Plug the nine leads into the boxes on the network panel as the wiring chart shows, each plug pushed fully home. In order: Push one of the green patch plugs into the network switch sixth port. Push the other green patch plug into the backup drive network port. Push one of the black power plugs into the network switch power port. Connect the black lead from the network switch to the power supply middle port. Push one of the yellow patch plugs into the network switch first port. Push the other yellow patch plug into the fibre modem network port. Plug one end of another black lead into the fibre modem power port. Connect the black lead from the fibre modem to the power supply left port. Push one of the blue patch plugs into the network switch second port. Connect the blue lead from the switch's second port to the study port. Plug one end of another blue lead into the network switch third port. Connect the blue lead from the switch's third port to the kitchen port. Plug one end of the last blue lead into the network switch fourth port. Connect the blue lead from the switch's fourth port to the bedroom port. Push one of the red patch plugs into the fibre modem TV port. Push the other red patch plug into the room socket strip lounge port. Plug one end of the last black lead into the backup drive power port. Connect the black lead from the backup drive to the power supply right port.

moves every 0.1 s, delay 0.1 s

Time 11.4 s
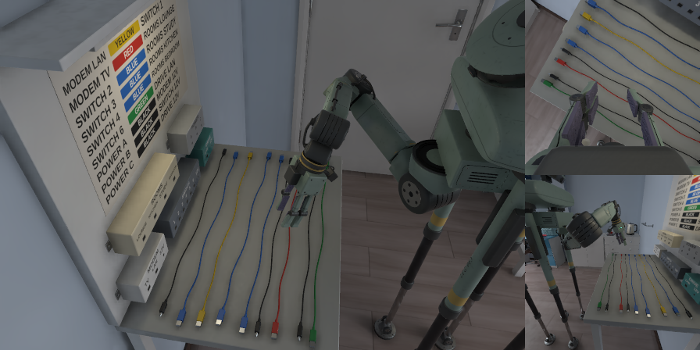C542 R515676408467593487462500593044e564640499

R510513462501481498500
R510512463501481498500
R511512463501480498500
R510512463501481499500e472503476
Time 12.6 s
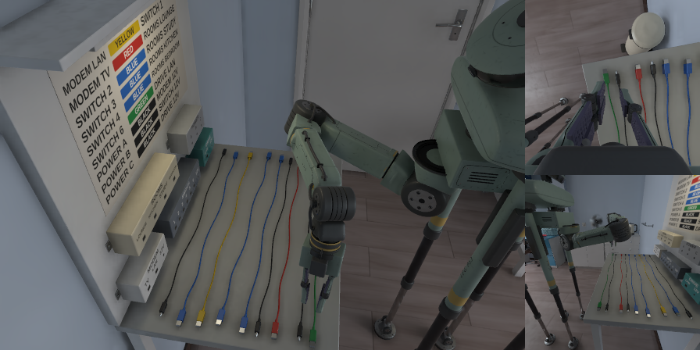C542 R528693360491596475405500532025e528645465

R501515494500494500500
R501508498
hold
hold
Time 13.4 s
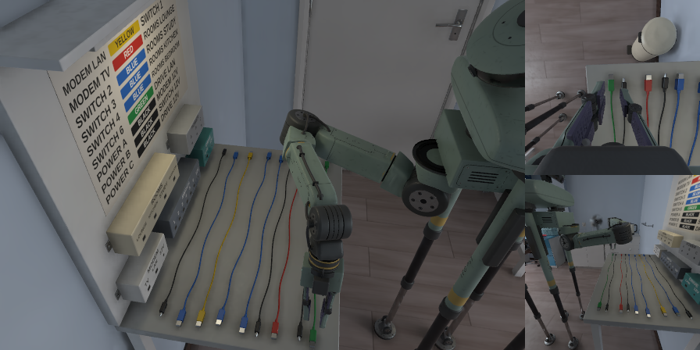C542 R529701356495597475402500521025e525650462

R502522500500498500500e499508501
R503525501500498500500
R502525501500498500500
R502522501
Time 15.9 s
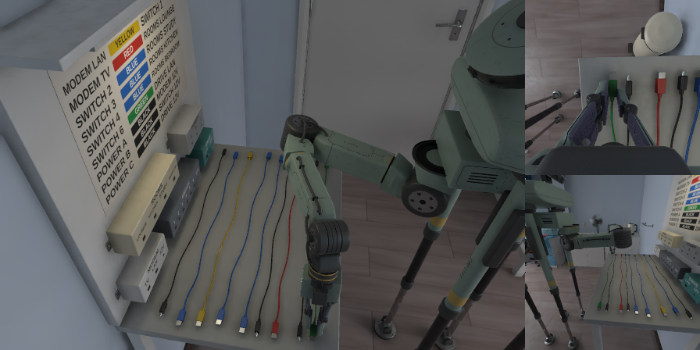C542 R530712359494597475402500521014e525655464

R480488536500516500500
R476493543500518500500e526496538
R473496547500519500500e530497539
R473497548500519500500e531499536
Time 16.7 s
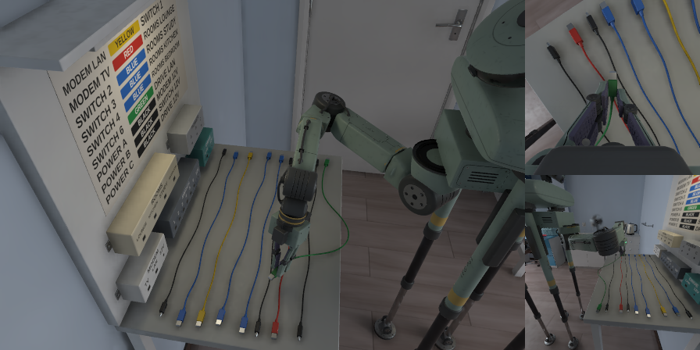C542 R509705395483597480426501567014e547653491

R473496547501519500500
R473496546501519500500
R473497546501519500500e520496512
R473497547500519501500e519496510
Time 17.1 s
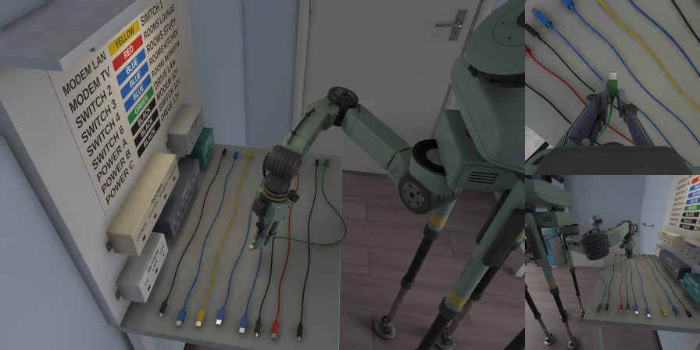C542 R498704415478596486447500585014e558654499

R473497547500519501500e516497508
R473497547500519500500e512498506
R472497547501519500500e509496504
R473496546501519501500e506496502
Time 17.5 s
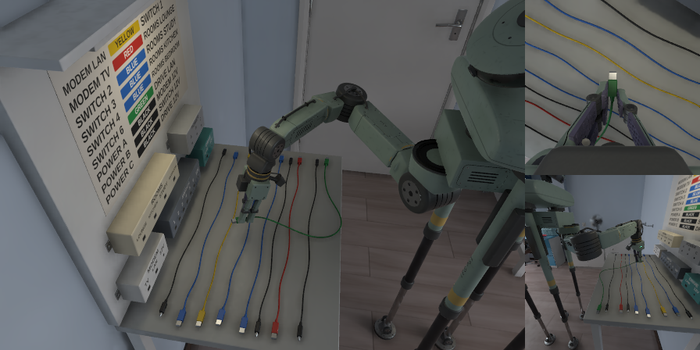C542 R486702436475596492474501596014e565653503

R473496545501519501500e503497501
R472497546500519501500e501497500
R471498544500518500500
R470501536501516500500
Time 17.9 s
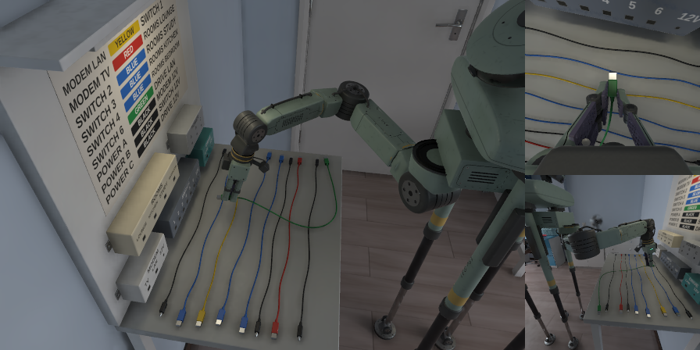C542 R474701456473596500502501600014e567652504

R469503526501512501500
R473504515501508501500
R479503506
R488501501501501501500e490499494
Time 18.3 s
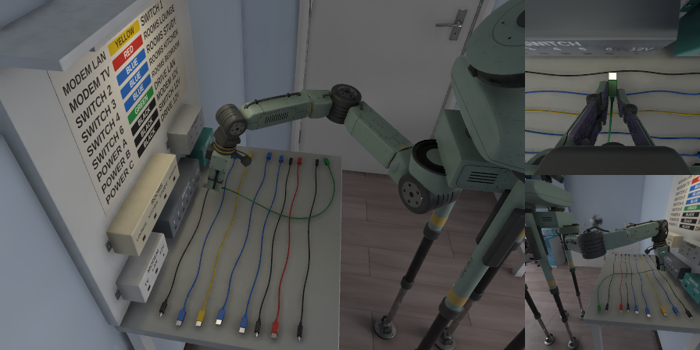C542 R462702466474596504518500598014e561653501

R494500500e496497497
hold
hold
hold
hold
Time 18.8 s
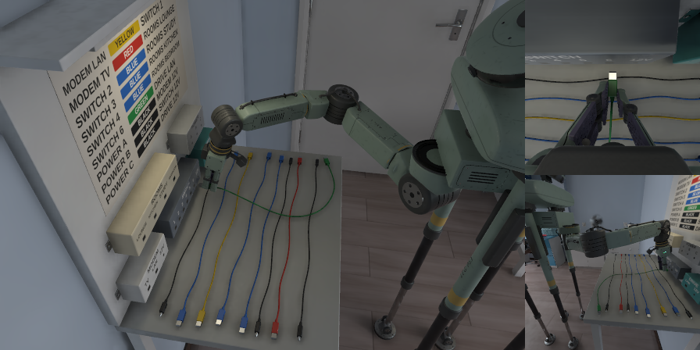C542 R460702467473596505518500598014e559652499

hold
R499500499
R497500498
R496500497
R496501497
R495501499
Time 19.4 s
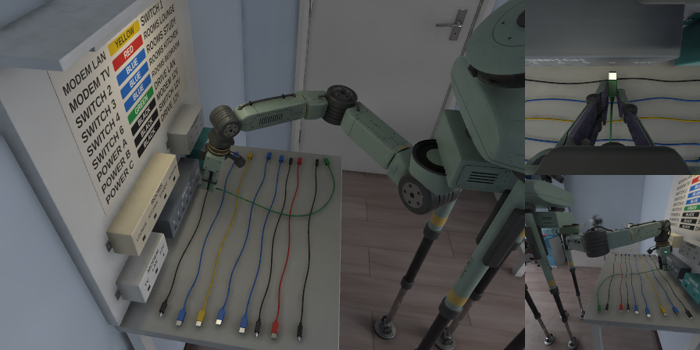C542 R458702465473596505518500598014e557652498

R495500500
R495500501
R495500501
R494500501
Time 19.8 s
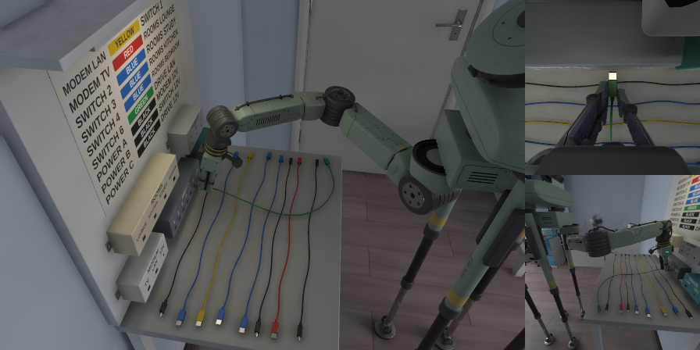C542 R456702466473596505518500598014e556652497

R494500501
R494500500
R493500500
R493500500
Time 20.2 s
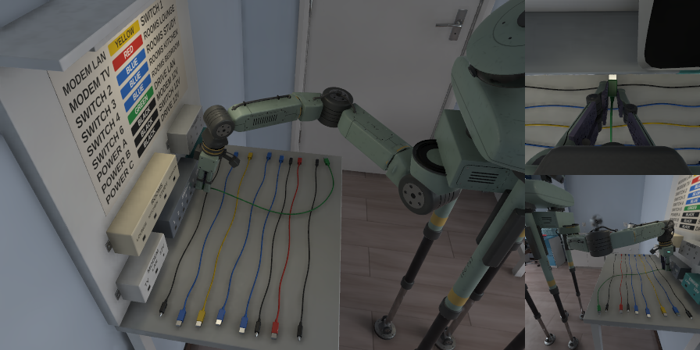C542 R454702466474596505518499598014e554653496

R492500500
R492500500
R492501501
R494500500
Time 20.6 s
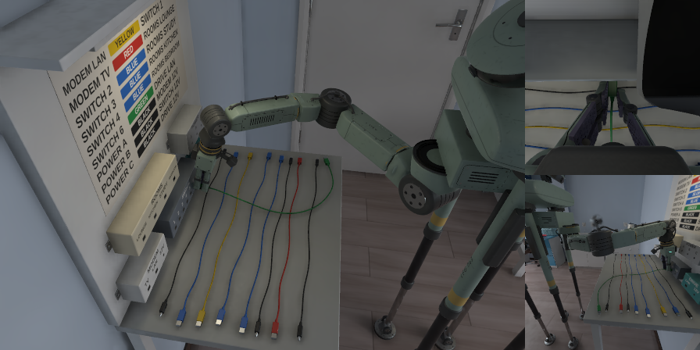C542 R453702466475597505518499598014e552653495

hold
hold
R497500500
R499500500500500502510
R500500500
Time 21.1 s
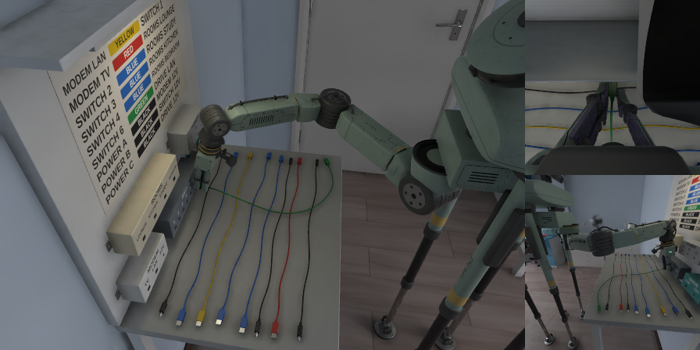C542 R453702466475597505518499598014e552653495

hold
hold
hold
R503497500
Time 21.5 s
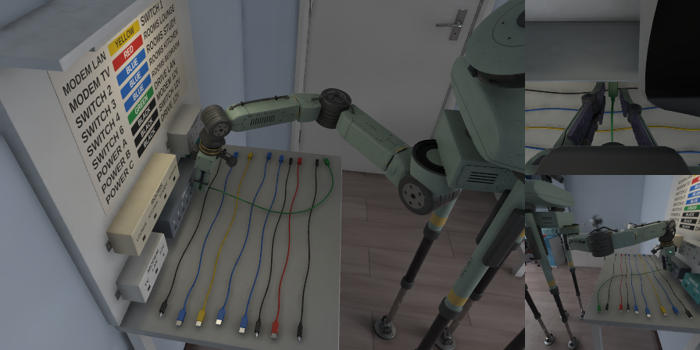C542 R453702466473596505518500598024e553653495

R506492499e505493502
R512486498e509489504
R520481497500502500500e514488507
R530481497499505500500e522487511
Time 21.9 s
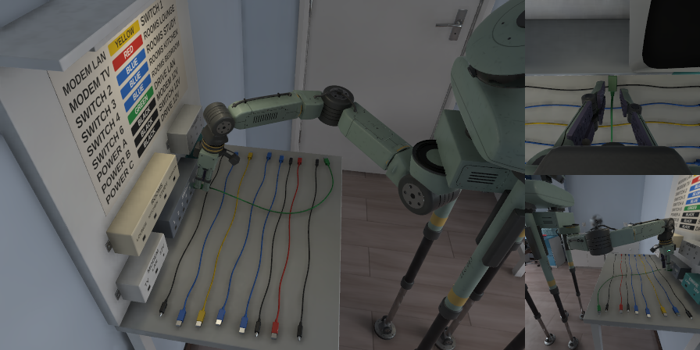C542 R455699466473596505518500598024e555651497

R538484499499508499500e527487513
R544489507500511499500e533489515
R547494515500514499500e540492517
R547499522500516499500e542495516
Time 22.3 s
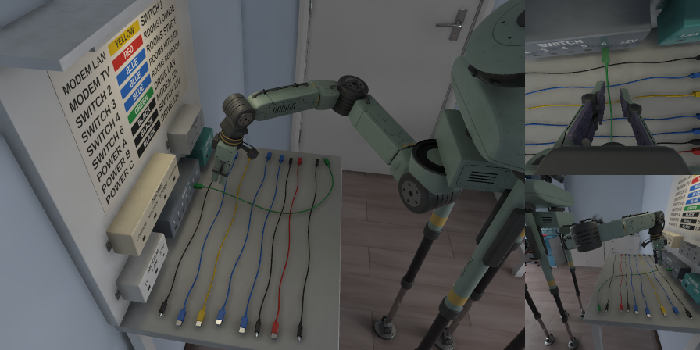C542 R471692466474596508529500596024e567645502

R546500525500516499500e543496514
R545501525499516499500e543498512
R546501526499517499500e545498510
R548501527499518499500e546497507
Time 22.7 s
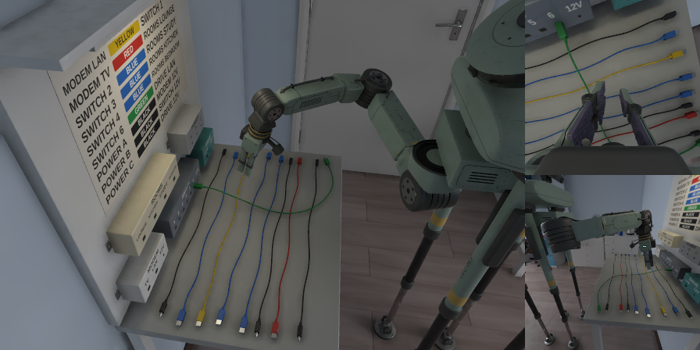C542 R491692476476596514551500586024e586644508

R548501527500517499500e546498504
R546501526500517499500e545499502
R546501526500517499500e545500499
R546501526499517499500e546501497
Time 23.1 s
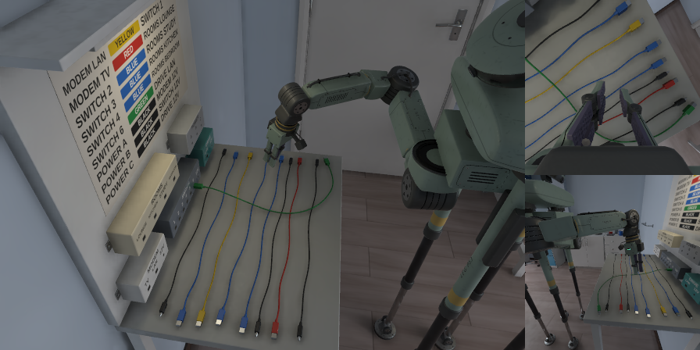C542 R511692487480596519571501570024e606643510

R546501526499517499500e546500494
R546501526500516499500
R546501526500516499500
R546501527500517499500
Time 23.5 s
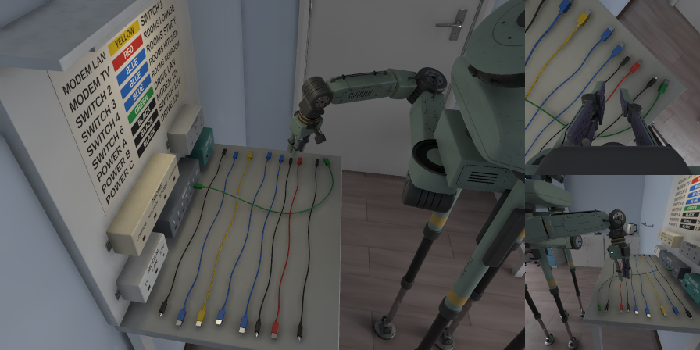C542 R531692498486596523586501551024e627644508

R545502526500517499500e541502485
R544504525500516499500e539501483
R539508521500515499500
R527513515500512499500
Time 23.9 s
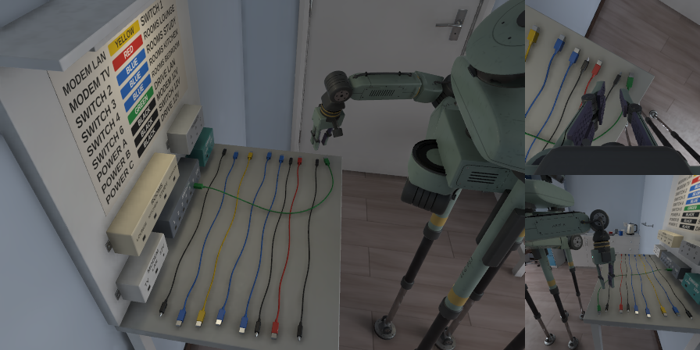C542 R551693509492596525596501528024e645646501

R515516509500509499500
R506512504
R501507501500502500500
hold
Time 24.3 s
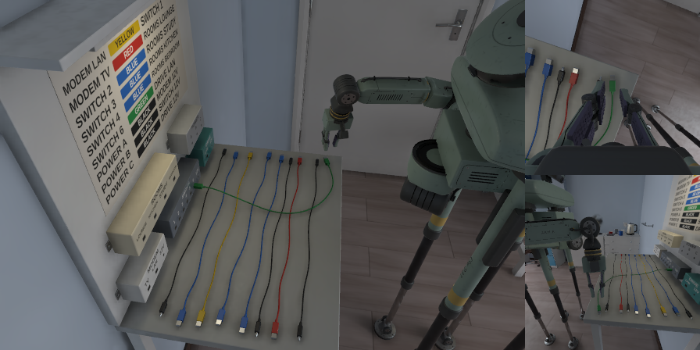C542 R559699514496597526599500515024e652649499

hold
R500500500
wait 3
R500505499
R500510498
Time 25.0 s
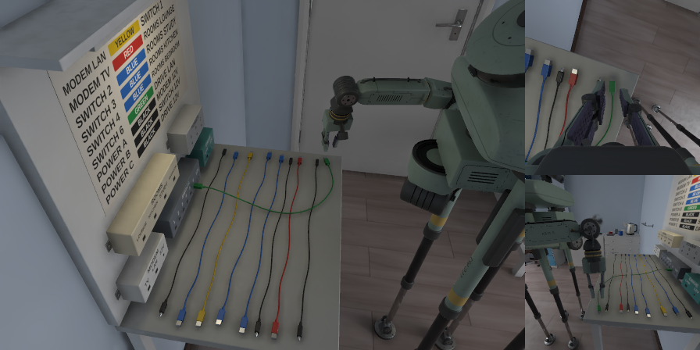C542 R559700514496597526599500514024e651649499

R500519497500499500500
R500525497e502509501
R500528496
R500526497
